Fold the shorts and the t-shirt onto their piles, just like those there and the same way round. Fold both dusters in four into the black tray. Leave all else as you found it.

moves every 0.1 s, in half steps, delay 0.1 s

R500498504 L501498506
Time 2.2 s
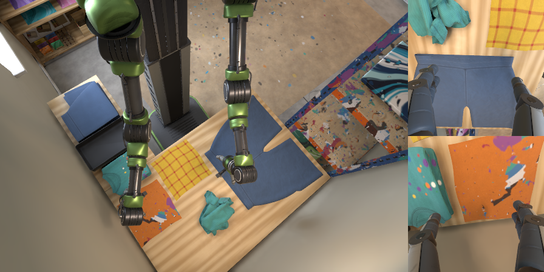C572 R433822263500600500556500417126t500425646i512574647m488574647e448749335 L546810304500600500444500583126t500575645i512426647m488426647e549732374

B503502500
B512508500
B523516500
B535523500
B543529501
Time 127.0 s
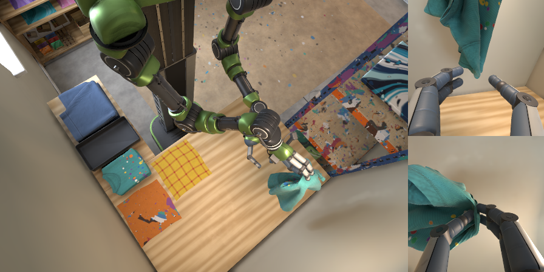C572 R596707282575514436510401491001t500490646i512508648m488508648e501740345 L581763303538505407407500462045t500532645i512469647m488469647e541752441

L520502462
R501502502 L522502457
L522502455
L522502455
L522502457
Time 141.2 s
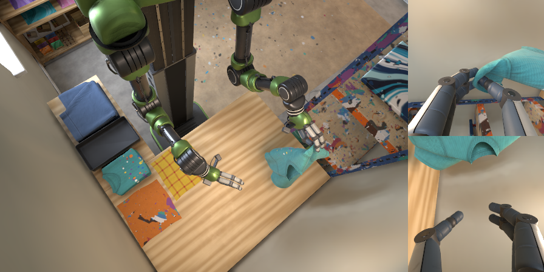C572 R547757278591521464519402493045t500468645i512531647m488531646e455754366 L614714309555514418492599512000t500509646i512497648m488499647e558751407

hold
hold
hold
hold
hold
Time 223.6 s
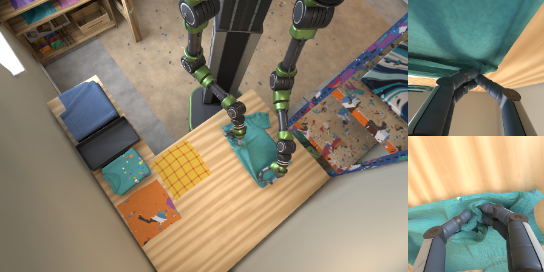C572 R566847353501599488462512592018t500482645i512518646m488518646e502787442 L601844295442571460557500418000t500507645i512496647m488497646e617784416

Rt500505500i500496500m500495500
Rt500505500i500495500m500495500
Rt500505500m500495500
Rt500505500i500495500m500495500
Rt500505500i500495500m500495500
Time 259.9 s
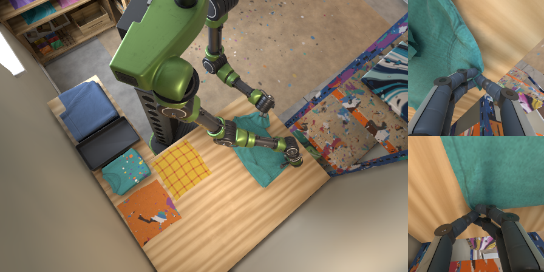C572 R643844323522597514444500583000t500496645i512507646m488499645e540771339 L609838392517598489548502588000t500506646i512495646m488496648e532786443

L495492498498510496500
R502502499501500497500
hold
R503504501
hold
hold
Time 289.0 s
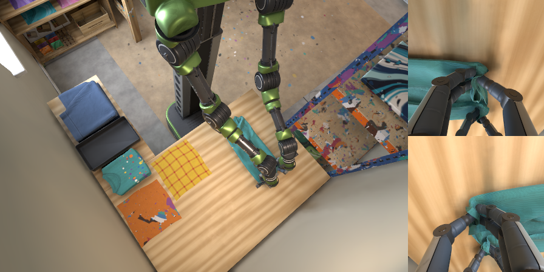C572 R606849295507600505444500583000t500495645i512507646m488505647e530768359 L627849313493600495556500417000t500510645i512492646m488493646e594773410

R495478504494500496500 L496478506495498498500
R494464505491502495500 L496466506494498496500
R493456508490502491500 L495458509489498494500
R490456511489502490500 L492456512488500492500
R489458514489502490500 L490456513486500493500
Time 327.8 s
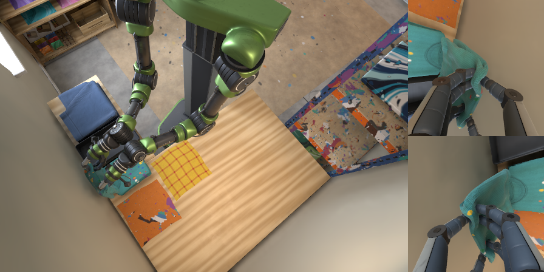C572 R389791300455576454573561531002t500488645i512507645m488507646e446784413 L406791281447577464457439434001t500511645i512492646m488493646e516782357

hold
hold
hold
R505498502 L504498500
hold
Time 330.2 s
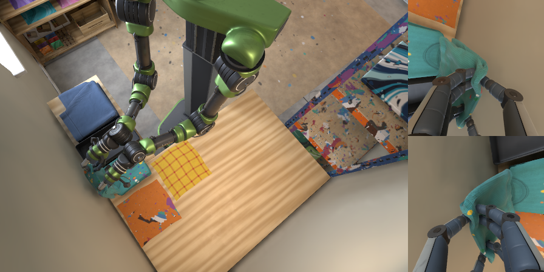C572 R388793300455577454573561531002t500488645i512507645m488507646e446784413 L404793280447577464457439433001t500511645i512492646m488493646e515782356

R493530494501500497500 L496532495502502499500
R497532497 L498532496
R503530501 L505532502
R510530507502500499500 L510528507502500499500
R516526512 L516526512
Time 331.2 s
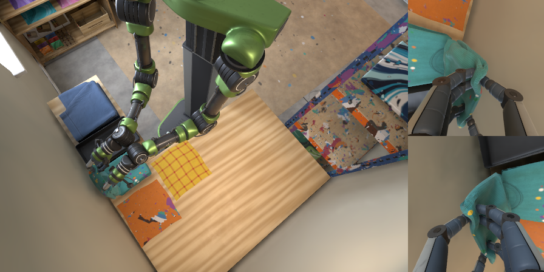C572 R390804301457578455574559532002t500488645i512507645m488507646e446785416 L407804282448578466455441433001t500511645i512492646m488493646e519783358

R527514521 L527512521
R527512521 L530512522
R529512520 L530510522
R528512523 L529512520
R527514521 L527512521
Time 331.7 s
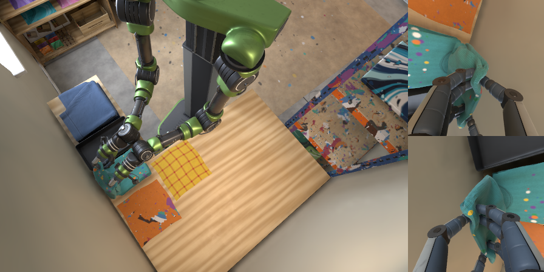C572 R395807305457578455574559532002t500488645i512507645m488507646e448786421 L412807286448579466455441433001t500511645i512492646m488493646e524785362

R527514521 L527516521499500503500
R526516519498500501500 L525516522
R526516519 L526518519
R524520520496500502500 L524518520499500503500
R526520519 L526520519499500503500
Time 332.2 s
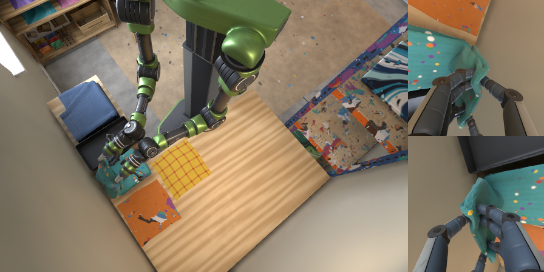C572 R400810310457578455574560532002t500488645i512507645m488507646e449786426 L417810290448578465456440433001t500511645i512492646m488493646e530786365

R523522518497502503500 L523520518497500503500
R523522518 L523520518
R520520515 L520518515
R516514512 L517516510
L511510506
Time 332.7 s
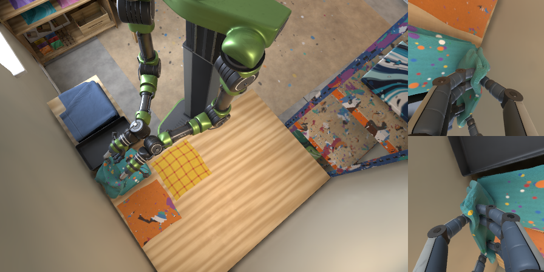C572 R404814313455577454573561531002t500488645i512507645m488507646e450787431 L421814294446577464457439434001t500511645i512492646m488493646e535786369

hold
R504502500
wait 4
R503500501498500501500
hold
hold
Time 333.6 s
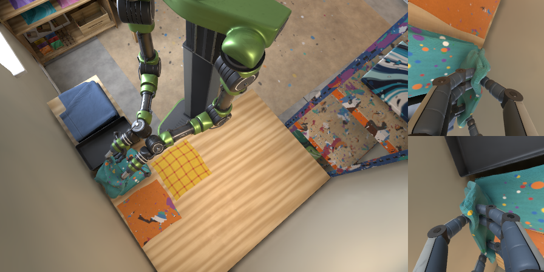C572 R405815314455577454573561531002t500488645i512507645m488507646e450787432 L422815295446577464457439434001t500511645i512492646m488493646e536787369

hold
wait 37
L504502500499498503500
R506504504 L506504504
R511510506499500503500 L510510507
R516516512497500503500 L516516511497500503500
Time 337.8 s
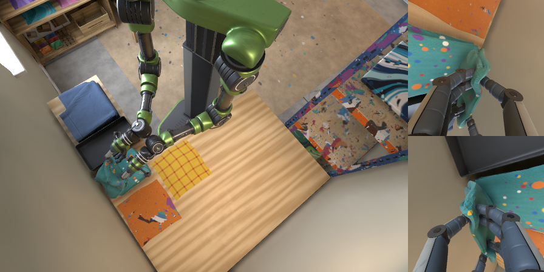C572 R405815314455576453573561530002t500488645i512507645m488507646e450787432 L422815295446576464458438434001t500511645i512492646m488493646e537787369

R522520514 L521522513497500503500
R523524516495502504500 L523526516495498504500
R523526516 L523524516496498506500
R523528516495502504500 L523526516
R523526516495500504500 L523528516498498505500
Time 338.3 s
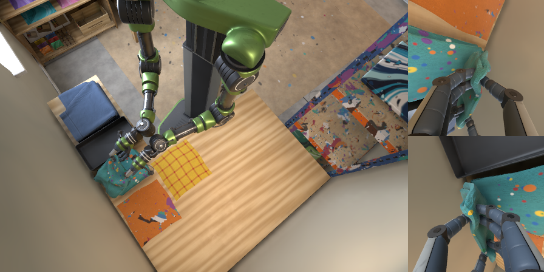C572 R409819317453574452572564529002t500488645i512507645m488507646e450787435 L425819297445574462460436435001t500511645i512492646m488493646e541787372

R523528516495500504500 L520528515495498504500
R523528516498500505500 L521528517495498504500
R520528515497502503500 L520528515496498506500
R520528515495502504500 L522528514
R520528515 L522530514498500505500
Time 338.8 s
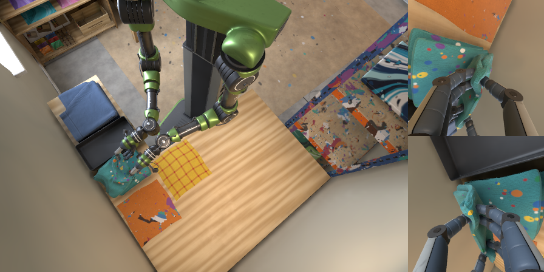C572 R413824320451571450570567527002t500488645i512507645m488507646e450787438 L429824300443571459463433436001t500511645i512492646m488493646e546787374

R520528515495500504500 L520528515497500503500
R520528515497502503500 L520528515496500506500
R520528515495502504500 L520530515
R520530515 L520532515498498505500
R520530515497500503500 L519528513498498505500
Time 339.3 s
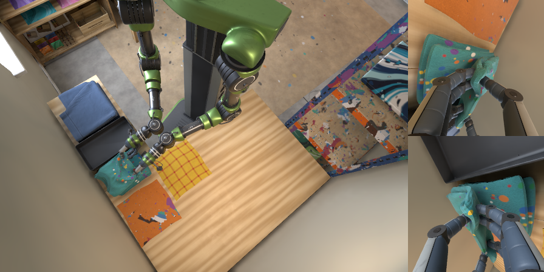C572 R416830323449569449568569524002t500488645i512507645m488507646e450787440 L433830303441569458465431437001t500511645i512492646m488493646e549786376

R516526512497500503500 L516526512
R513520510 L513520510497500503500
hold
L506508504
R503502501
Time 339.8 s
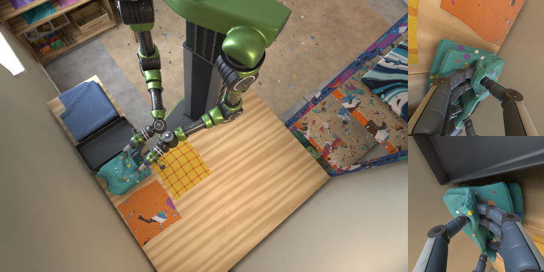C572 R419835325447567447567571522002t500488645i512507645m488507646e449786441 L435835306439566456467429438001t500511645i512493646m488493646e551786377

hold
hold
hold
hold
L504502498
hold
hold
L502502499
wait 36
L504502500
R505502502 L507502501
R508502503498502501500 L508504503
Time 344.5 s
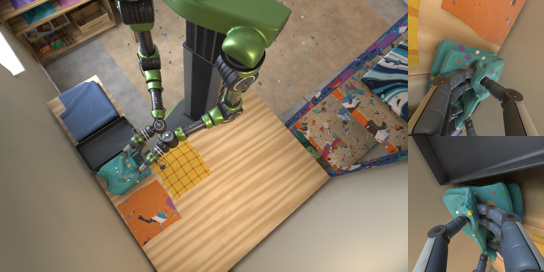C572 R419835325447567447567571522002t500488645i512507645m488507646e449786441 L435835306439566456467429438001t500511645i512493646m488493646e551786377

R511504506 L512504503
R514504507 L516504506
R516506506 L518504507500500500500
R517506508 L517504508
R516504506502502499500 L516504506
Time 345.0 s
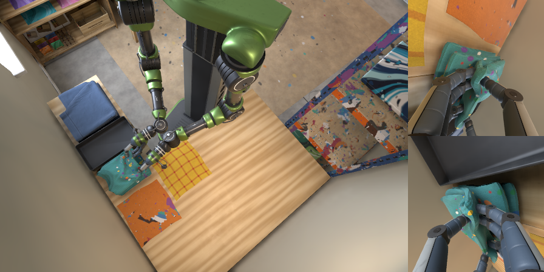C572 R421835326447566447567571521002t500488645i512506645m488507646e449786441 L437835307439566456467429438001t500511645i512493646m488493646e553786377

L512504503
R510502502 L510504502
R505502502 L504502500500500500500
L504502500
hold
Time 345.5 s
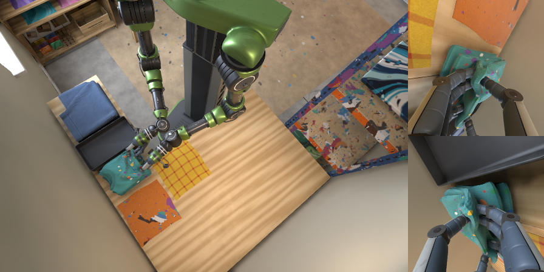C572 R423836327447567448568570521002t500488645i512506645m488507646e449786441 L439836307439567457467429438001t500511645i512493646m488493646e555785378

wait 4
Rt500523487i500485492m500482491 L503502501500500500500t500476487i500518491m500517492
Rt500511494i500496497m500494496 Lt500489493i500507496m500505496
Rt500494499i500512501m500510500 Lt500507499i500490500m500489500
Rt500485501i500519502m500518501 Lt500516500i500482500m500482501
Rt500483501i500520502m500519501 Lt500518501i500480500m500481501
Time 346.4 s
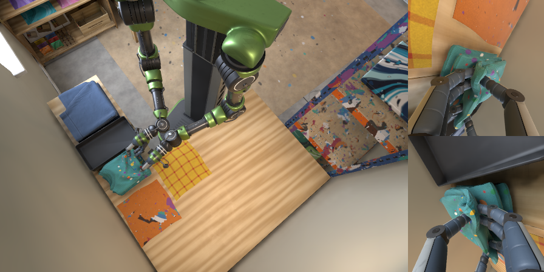C572 R423836327447567448568570521008t500486644i512511645m488511645e449786441 L439836307440567457467429438007t500513644i512489646m488488645e555785378

Ri500513501m500514501 Li500486500
Rt500495500i500506500m500506500 Lt500505500i500494500m500495500
Rt500500501m500501500
Rt500501500i500503500m500499500 Lt500499500i500498501
Rt500501500i500503501 Li500498501
hold
Li500498501
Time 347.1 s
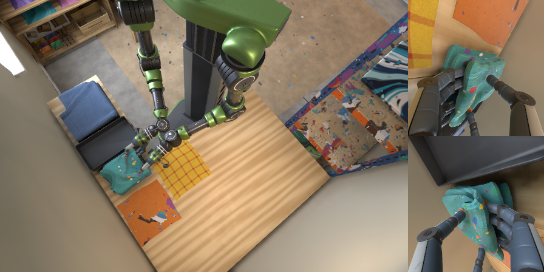C572 R423836327447567448568571521036t500473645i512526646m488526646e449786441 L439836307440567457467429438037t500528645i512474646m488474646e555785378

Li500498501
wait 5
Ri500501500
Li500499500
hold
hold
hold
hold
R508500503502498499500i500500501 L506502504501500497500
R512500508504498498500 L511502506503502497500i500499500
R519500513506496495500 L518502512505502491500
R523500518509496491500 L524502515507502490500
R526500519511496491500i500501500 L527500521508502488500i500501500
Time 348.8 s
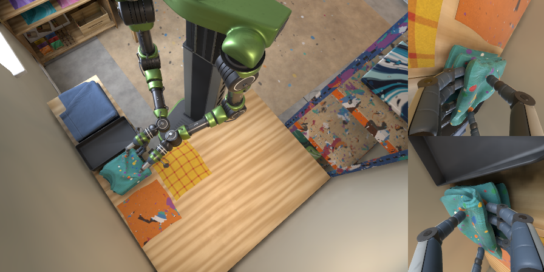C572 R424836328448568449568569523036t500473645i512526647m488526646e449786442 L440836308441569458465431437037t500528645i512473647m488474646e556785379

R527500521511496491500i500500499 L528500523510504487500i500501500
R529500520511496491500 L527500521510504487500
R527500521511496491500 L527502521508504488500
R527500521511498491500 L529500520509502490500
R528498523511498491500 L527498521509502490500
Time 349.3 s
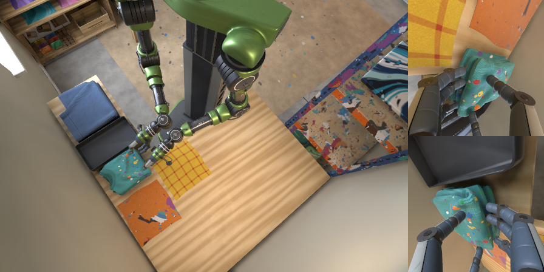C572 R429836332455576453572562531036t500473645i512526647m488526646e447786445 L445836313447576464457439434037t500528645i512474647m488474646e560784381

R527494521510498489500 L527496521510502487500
R526490519512496488500 L524492520510504487500
R520482515510496489500 L520484515510504487500
R516478512510498489500 L516478512509504490500
R513472510507498492500 L513472510507502490500
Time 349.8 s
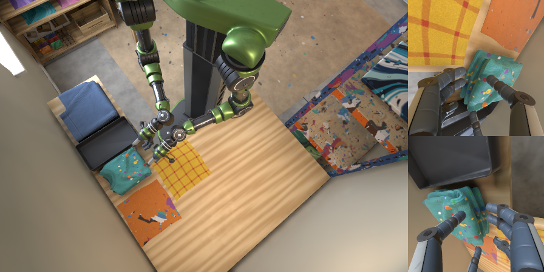C572 R434834336462583458576554537036t500473645i512526646m488526646e446786448 L450834317453583470451447431037t500528645i512474647m488474646e564783383

R510470509507498492500 L510470509507502490500
R509468505506498493500 L509468505506502493500
R508468503506500493500 L507470506506502493500
R506474504505500496500 L506474504
R505480502 L506480504503500497500
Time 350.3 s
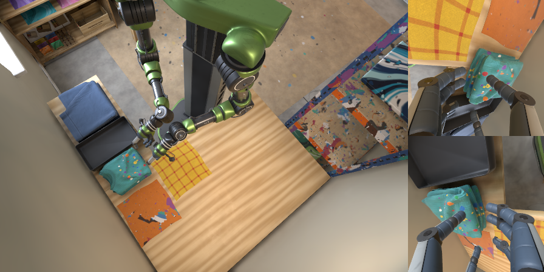C572 R436828338467587462578547540036t500473645i512526646m488526646e446785449 L452828318458587475447453429037t500528645i512474647m488474646e564783383

R505488502502500499500
hold
hold
hold
L502500499
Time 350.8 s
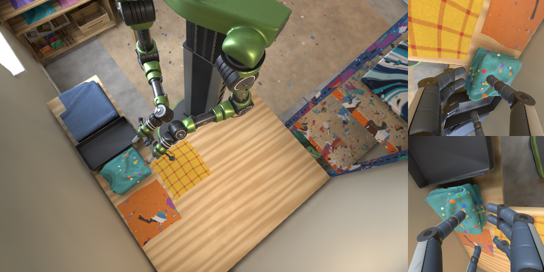C572 R436825338469588464579545541036t500473645i512526646m488526646e446786449 L452825319459588476446455429037t500528645i512474647m488474646e564783383

hold
R502502499
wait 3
R504502500
B500498504
B501495513
B503490523
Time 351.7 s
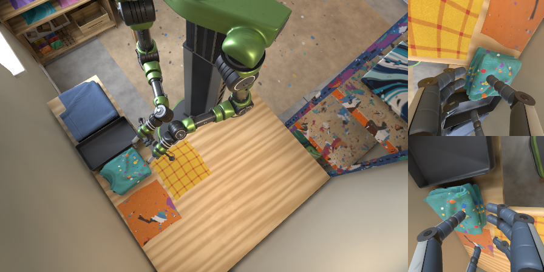C572 R436825338469588464579545541036t500473645i512526646m488526646e446786449 L452825319459588476446455429037t500528645i512474647m488474646e564783383

R501502502 B504486533
B505482542
B506479551
B507476558
B507473565
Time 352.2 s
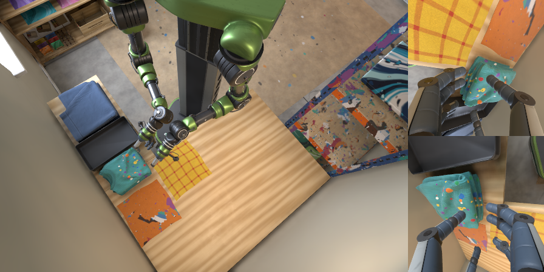C572 R440825332473588460573545551036t500473645i512526646m488526646e435786443 L458825315463588471455455422037t500528645i512474647m488474646e561783393

B508470572
B509468577
B511467581
B511466584
B511465586
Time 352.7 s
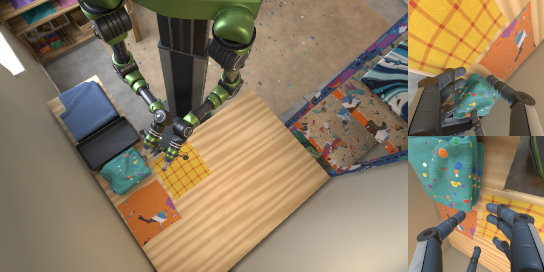C572 R449825322485588455558545568036t500473645i512526646m488526646e416786428 L471825310471588462477455414037t500528645i512474647m488474646e550783412

B511464587
B511464586
B511465584
B510467581
B509469577
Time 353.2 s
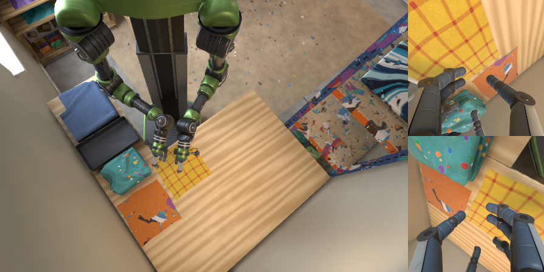C572 R462825314499588452535545582036t500473645i512526646m488526646e400786405 L487825309484588455504455411037t500528645i512474647m488474646e532783430

B509470573
B508473567
B508476560
B506479552
B505482543
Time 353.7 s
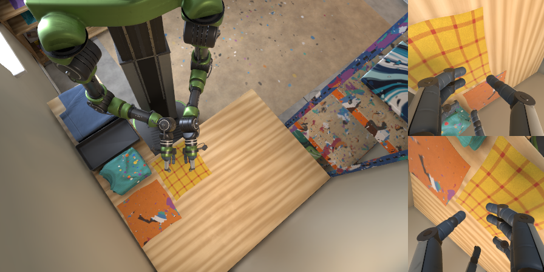C572 R476825310511588453513545588036t500473645i512526646m488526646e394786382 L501825311496588453526455415037t500528645i512474647m488474646e513783439

B503485534
B502490525
B501494515
hold
hold
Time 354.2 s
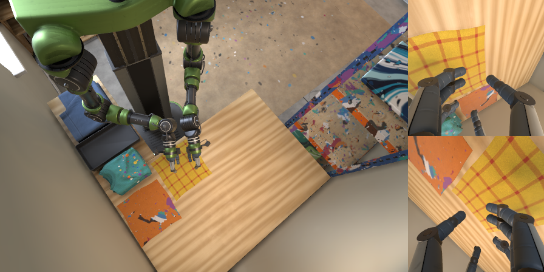C572 R482825309516588455503545589036t500473645i512526646m488526646e392786371 L506825314501588452536455418037t500528645i512474647m488474646e504783442

hold
hold
hold
R497504499503496503500t500501500 L502504504504498500500t500499500
R494508496509490505500t500506498i500495499m500495499 L501508508510496502500t500494499i500505499m500505499
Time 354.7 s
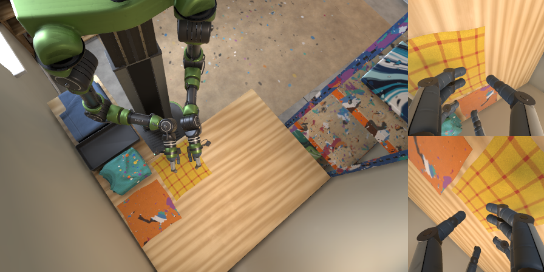C572 R482825309516588455503545589036t500473645i512526646m488526646e392786371 L507825314501588452536455418037t500528645i512474647m488474646e504783442

R489514490516480511500t500503500i500497500m500497500 L502514514517492503500t500497500i500503500m500503500
R483520486519474513500t500508498i500494499m500494499 L501518517523490503500t500493498i500506499m500506499
R481522482522470514500t500500501i500499500m500499500 L500522520526488504500t500485495i500512497m500512497
R479524483523470516500t500506499i500495499m500495499 L500522520528488505500t500498500i500502500m500502500
R479522483523470516500t500497502i500501501m500501501 L500524520528488505500t500505502i500497501m500497501
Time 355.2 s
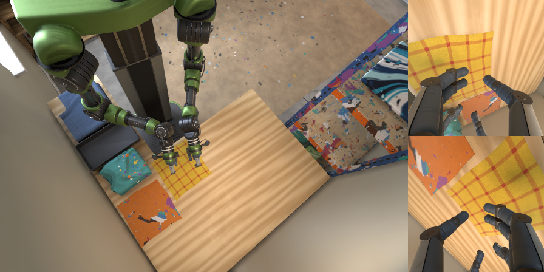C572 R479828307515593467488535593025t500479644i512522646m488522646e390785374 L506828316502593463541466416023t500520643i512480646m488480645e505784439

R481522482523470516500t500497501 L500524520528488505500
R480522480524470514500t500496501i500503501 L500524520528488503500
R480524480524468514500 L500524520528488505500
R481524482523468516500m500501500 L500524520528488505500
R481522482523470516500 L500524520528488505500
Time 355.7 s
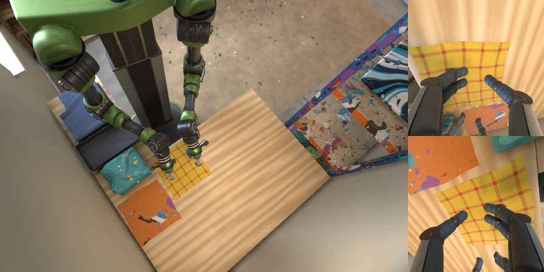C572 R475833303510599486464516592029t500476646i512523647m488522647e393786376 L506833321502598483550484415030t500524645i512478646m488477646e505785433

R485518485519474513500 L501520517525490502500
R489516490516480511500 L499516513519492503500
R494510496 L500510509512496501500
R496506502503494503500
hold
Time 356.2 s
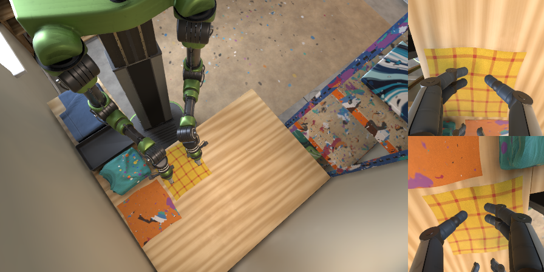C572 R471837300502600501448500585030t500476646i512523647m488523647e399786373 L506836324500600499556499417030t500524645i512477646m488477646e504786426

R501500502
hold
hold
hold
hold
R503500503 L503502503
